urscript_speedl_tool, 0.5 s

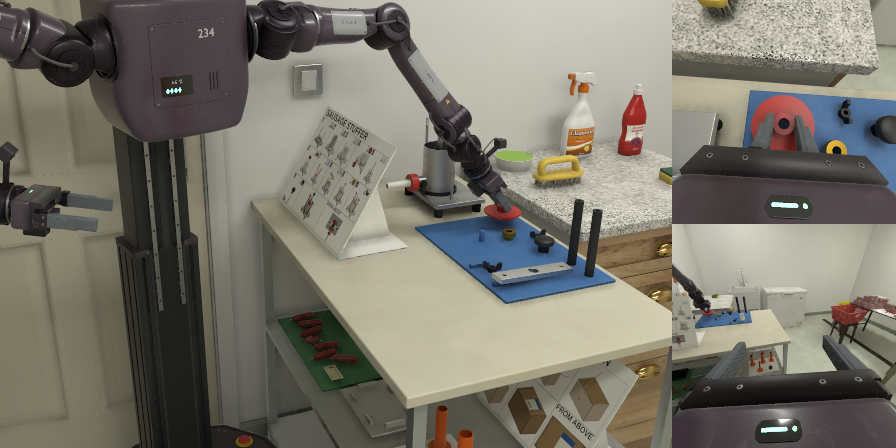R -385 486 1193, 99 14 5, 7 -12 -99, 110. L 435 757 1927, 56 80 21, 35 0 -94, 29. Base. Camera 821, 0 39 92, 100 0 0

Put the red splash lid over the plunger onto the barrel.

speedl(in_tool([0.000, -0.001, -0.001, 0.00, 0.00, 0.00]), a=5) # right
rq_move(0) # right
speedl(in_tool([0.116, -0.057, -0.190, -0.13, -0.02, 0.18]), a=5) # left
rq_move(210) # left
set_base([0.000, 0.000, 0.000])
